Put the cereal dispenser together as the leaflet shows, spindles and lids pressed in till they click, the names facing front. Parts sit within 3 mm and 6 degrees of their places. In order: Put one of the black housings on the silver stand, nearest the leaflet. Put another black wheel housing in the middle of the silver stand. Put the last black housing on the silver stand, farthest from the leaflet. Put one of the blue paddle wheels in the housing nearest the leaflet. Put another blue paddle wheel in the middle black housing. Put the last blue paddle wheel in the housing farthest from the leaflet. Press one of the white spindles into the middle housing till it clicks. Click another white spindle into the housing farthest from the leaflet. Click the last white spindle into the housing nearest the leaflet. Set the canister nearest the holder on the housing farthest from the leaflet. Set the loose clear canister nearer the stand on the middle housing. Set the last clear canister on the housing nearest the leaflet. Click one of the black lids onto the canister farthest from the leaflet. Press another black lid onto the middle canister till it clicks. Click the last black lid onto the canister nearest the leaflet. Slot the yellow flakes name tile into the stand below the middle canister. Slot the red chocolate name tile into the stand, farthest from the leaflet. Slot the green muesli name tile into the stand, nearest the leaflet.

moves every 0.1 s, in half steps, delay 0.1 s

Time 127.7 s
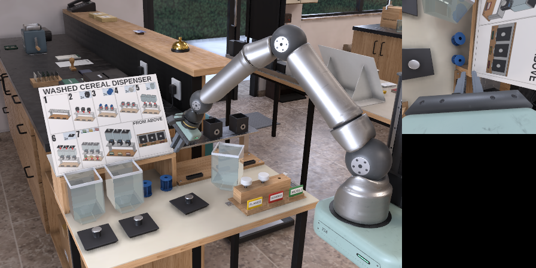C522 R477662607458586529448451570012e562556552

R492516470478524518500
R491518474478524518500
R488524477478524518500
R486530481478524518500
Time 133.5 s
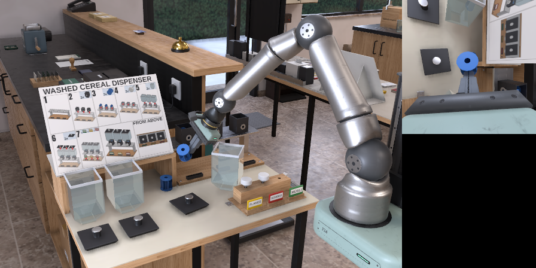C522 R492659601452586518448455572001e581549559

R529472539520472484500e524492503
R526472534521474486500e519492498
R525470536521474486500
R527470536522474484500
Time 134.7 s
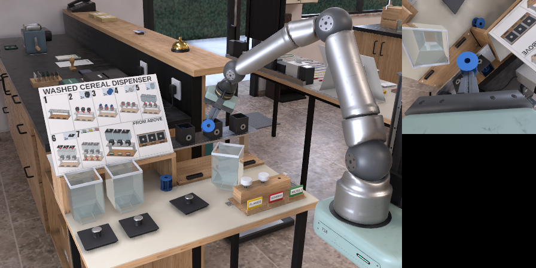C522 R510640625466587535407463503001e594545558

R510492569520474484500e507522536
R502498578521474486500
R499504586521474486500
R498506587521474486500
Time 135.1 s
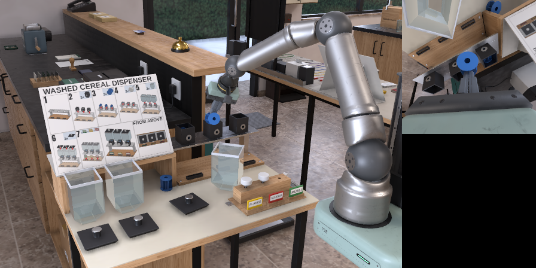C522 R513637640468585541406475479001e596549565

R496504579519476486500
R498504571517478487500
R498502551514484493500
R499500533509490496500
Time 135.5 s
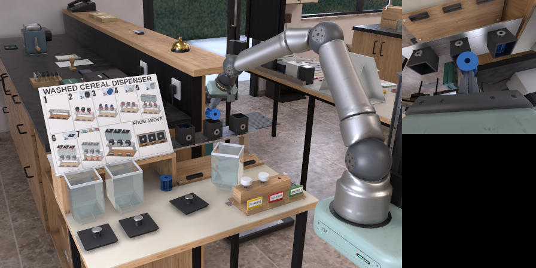C522 R512639657469583547410490459001e594557574

R499500514
R499500506502498500500
hold
hold
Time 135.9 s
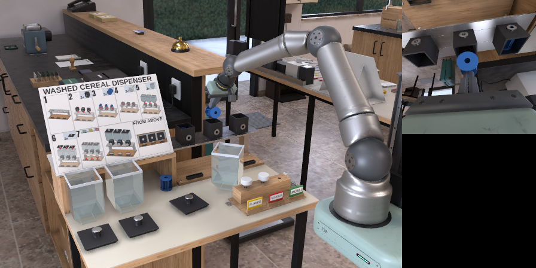C522 R512639662468581549412493454001e594559577

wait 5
R498500498
hold
hold
hold
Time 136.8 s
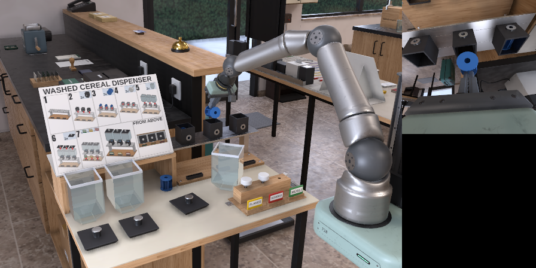C522 R512639662468581549412493454001e594559576

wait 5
R500514500
R502526502498500498500e498512512
R499522504e500514512
R499510506
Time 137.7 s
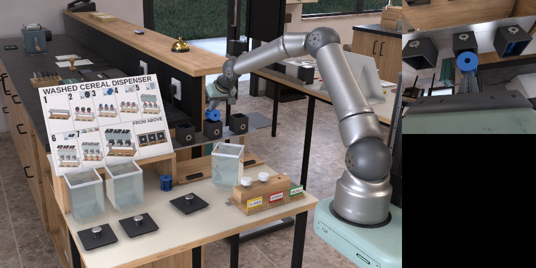C522 R512642662469582548412494454001e593560577

R498506502504500503500
R500512498507500504500
R503520495517502508500
R506526493526502513500
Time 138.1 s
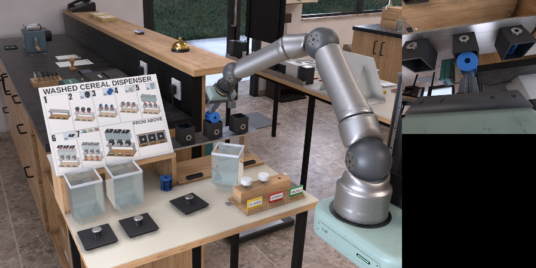C522 R512645662467579552412494454001e592561577

R504516491518500512500e458474457
Re489490485
R504502501500500500500
hold
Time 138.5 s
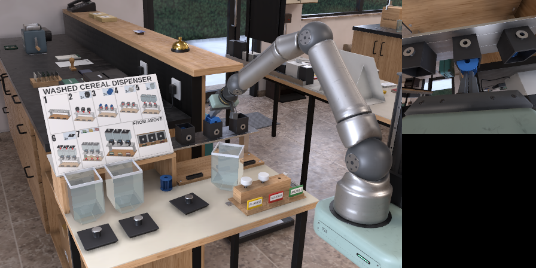C522 R513647661463571560412493453001e585556570

R500500500
R502504500
R500510500
R500520500
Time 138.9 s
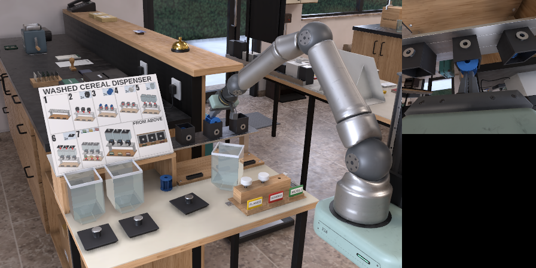C522 R513648661463571560412493453001e585556570

R500528500
R498532500
R500530500
R502522500
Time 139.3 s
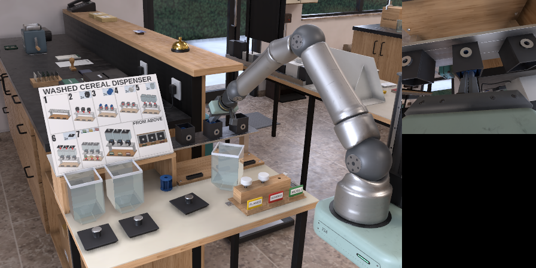C522 R512654661463571560412493453001e579558569

R500514500
R500508500
R500504500500500500512
hold
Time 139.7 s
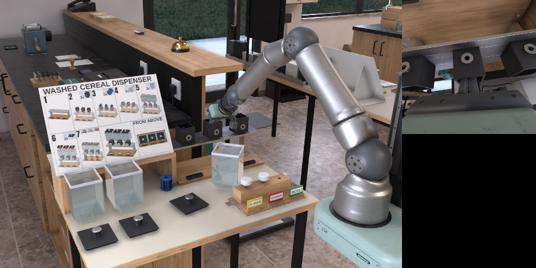C522 R513657661463571560412493453001e575559568

hold
hold
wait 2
R502490498
R503480496
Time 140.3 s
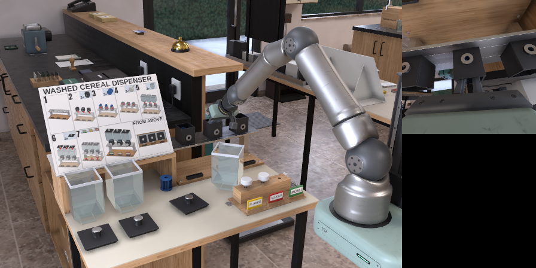C522 R513657661463571560412493453012e574559568

R506466493
R504454489
R502450478
R497458467
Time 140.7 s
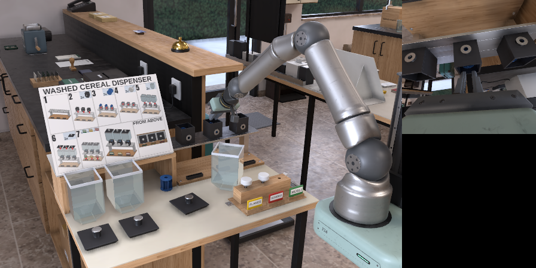C522 R514649659463571560412493453012e582555568

R485478446498500498500
R478498430e475476452
R468514418498498498500e455480440
R465524411499498496500e441486431
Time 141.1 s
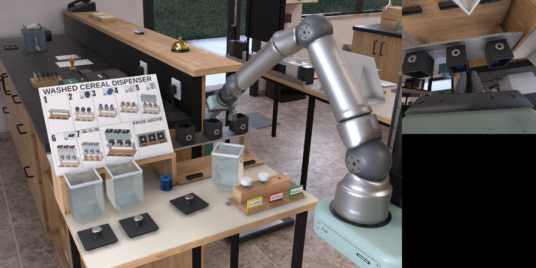C522 R510645646463572559412494453012e582549560

R464528407e439492428
R464530409499500496500e446496434
R462538417e455504452
R460550426498500498500
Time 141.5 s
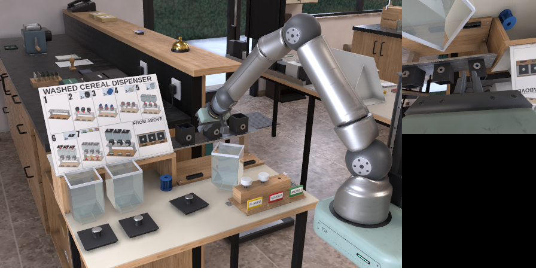C522 R501651626465573558412496452012e569547544

R458562438498500498500
R454570446499500496500
R449576451499498496500
R450578455498498498500
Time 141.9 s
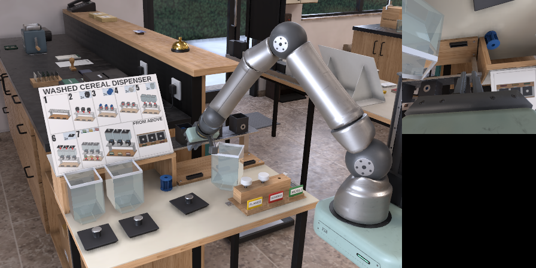C522 R492665613467575558413498452012e560552542

R450580457
R452578457498500498500
R455572460
R460562465498498498500
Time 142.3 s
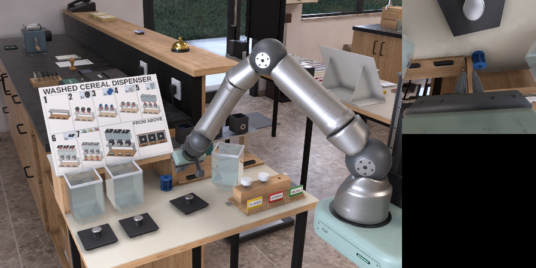C522 R481683604468576557413499451012e548564544

R471544474
R483526484
R493512494
hold
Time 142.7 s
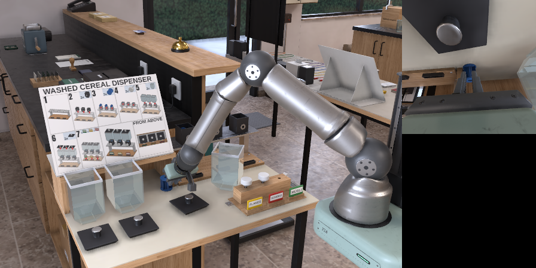C522 R475691599468576556413500451012e541572544

hold
R500500500
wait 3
R497506504
R494514509500502500500
R490524516
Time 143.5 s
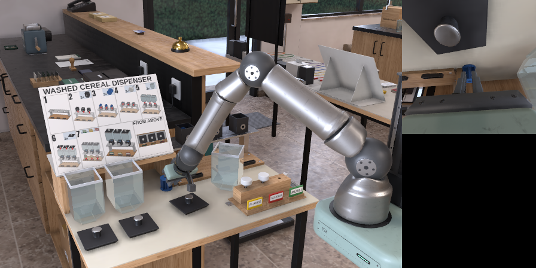C522 R475692599468576556413500451012e540573544

R490528520500502498500
R490528520500502498500
R488526518500502500500
R493518513
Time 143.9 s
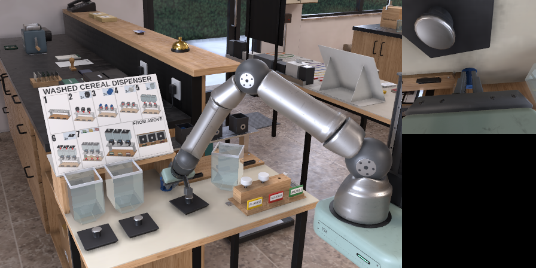C522 R473698603470577557412500452012e537579546

R496510507
hold
hold
hold
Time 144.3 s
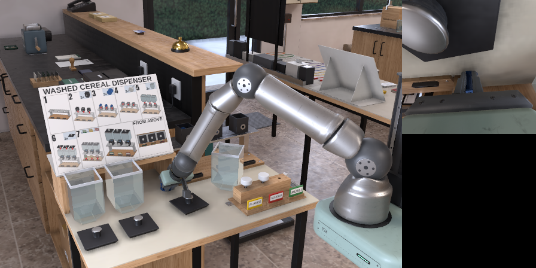C522 R472700605470577557412500453012e536582547

R498500500500500500487
hold
R500500500
hold
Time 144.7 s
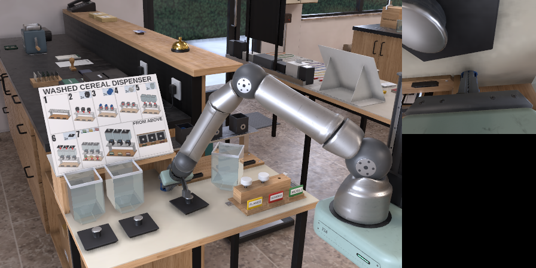C522 R471700605470577557412500453001e536582547

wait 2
R501496494
R505488487
R510476480502498498500
R519466475503494495500
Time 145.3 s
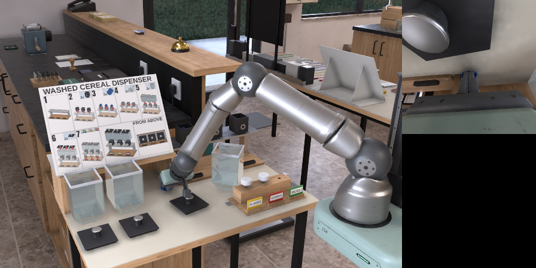C522 R472698603470577557412500452001e536580546

R527452477506488491500
R537442479507482487500
R544434485510478484500
R547430491512474480500
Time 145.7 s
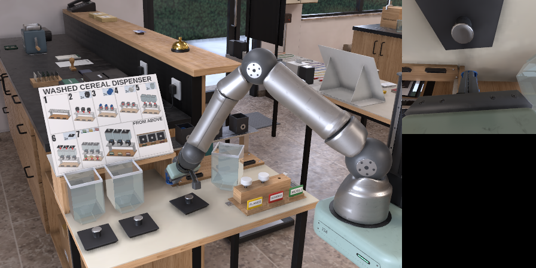C522 R479687598469576557418509443001e541570542

R548428494513472478500
R549428492510472480500
R550430494510472480500
R547434498513474478500
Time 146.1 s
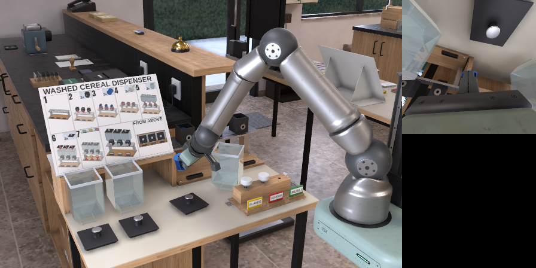C522 R490671596469576557435526429001e552555536

R542442505513474478500
R539452510512472480500
R534464521512472480500
R529470528512472480500
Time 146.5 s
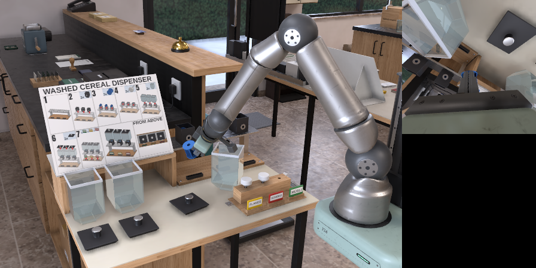C522 R499659597468575558457542421001e563546530

R526476532512474480500
R528476532512474480500
R528476532513472478500
R526476534513472478500
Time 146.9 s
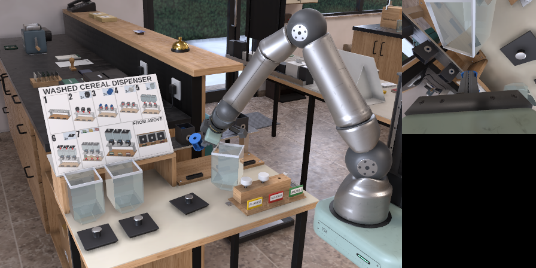C522 R505654604468575558481555418001e568543530

R526476534512474480500
R526476532512474480500
R528476532512472480500
R526476532512472480500
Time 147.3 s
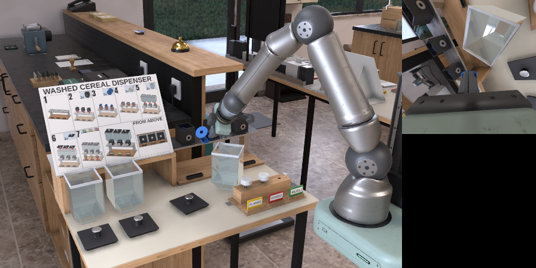C522 R511648611468575558508563423001e572541530

R526476532512472480500e528492514
R526476532512472480500
R528476534510472480500
R524476532511472478500
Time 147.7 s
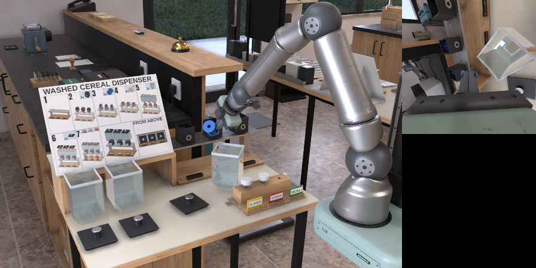C522 R517643618467574558533567433001e578539532

R528474534513472478500
R526476532512470480500
R526476532512470480500
R528476532512472480500
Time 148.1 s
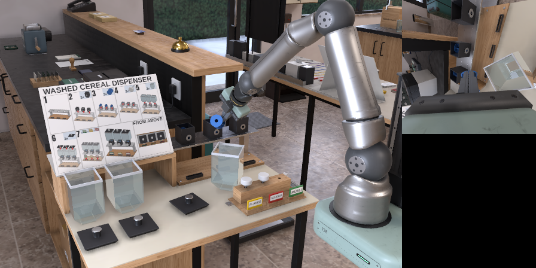C522 R523638626466575557556565448001e588537539

R526476532513472478500
R526476534513472478500
R526478532512472480500
R526478532512470480500
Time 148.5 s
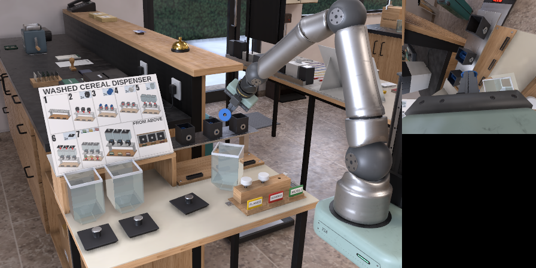C522 R529633633466575557575558468001e597537544

R528476534512472480500
R526478534512472480500
R523486539512472480500
R519496549512472480500
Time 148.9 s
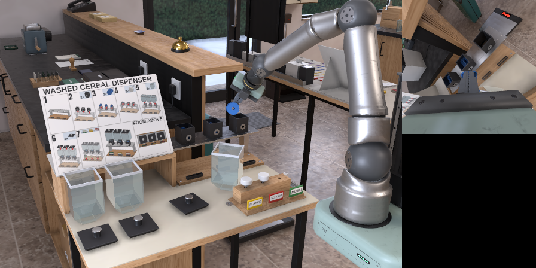C522 R534628640466575557588547491001e606538548

R513508558512472480500
R509516565512472480500
R506522571512472480500
R505524573512472480500
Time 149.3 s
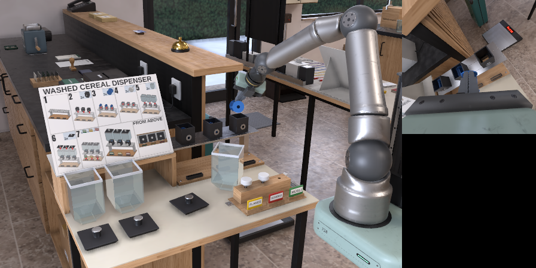C522 R537630653465575556594533514001e612543560

R506526571512472480500
R506524571512472480500
R505522566512474482500
R502520558511478484500
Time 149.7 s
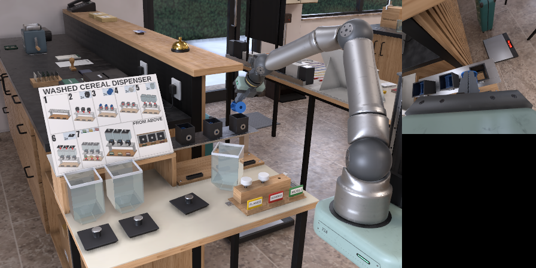C522 R539635669465576555592516536001e616554574

R502514541508484489500
R501508525506490493500
R503504513
hold
